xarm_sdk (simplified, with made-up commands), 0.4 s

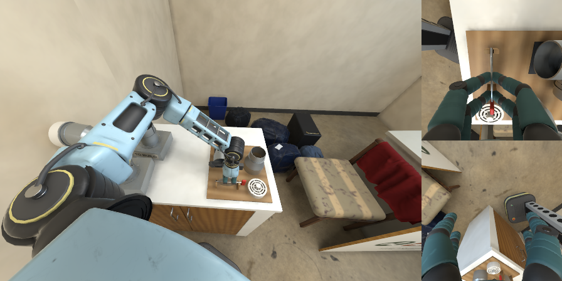R 379 -472 208, -2 8 -100, -97 25 4, 112, tips 19 -66 131, 19 66 131, -19 66 131, -19 -66 131. L 420 131 106, 0 0 -100, 88 47 0, 0, tips 19 5 131, 19 -6 131, -19 -6 131, -19 6 130. Base. Head 32 48. Camera 120 40 714, 56 35 -75, 53 -85 0
right.set_servo_cartesian([379.2, -471.6, 207.5, 177.5, 3.8, -104.9])
right.set_gripper_position(850)
right.move_thumb(18.6, -65.9, 131.1)
right.move_index(18.6, 65.8, 131.2)
right.move_middle(-18.6, 65.7, 131.2)
right.move_ring(-18.6, -65.7, 131.2)
left.set_servo_cartesian([419.7, 131.4, 106.4, -180.0, -0.2, 117.9])
left.set_gripper_position(0)
left.move_thumb(18.6, 5.3, 130.8)
left.move_index(18.6, -6.4, 130.5)
left.move_middle(-18.6, -5.6, 130.6)
left.move_ring(-18.6, 6.2, 130.2)
base.move(0.0, 0.0, 0.0)
head.move(32.1, 48.5)

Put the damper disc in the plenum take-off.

right.set_servo_cartesian([379.3, -471.8, 207.5, 177.5, 3.8, -104.9])
right.move_thumb(18.6, -65.8, 131.2)
right.move_index(18.6, 65.7, 131.2)
left.set_servo_cartesian([419.7, 131.6, 152.0, -180.0, -0.1, 118.0])
left.move_thumb(18.6, -14.7, 119.4)
left.move_index(18.6, 23.7, 110.7)
left.move_middle(-18.6, 23.4, 110.9)
left.move_ring(-18.6, -20.9, 112.0)
base.move(-0.2, 0.0, 0.0)
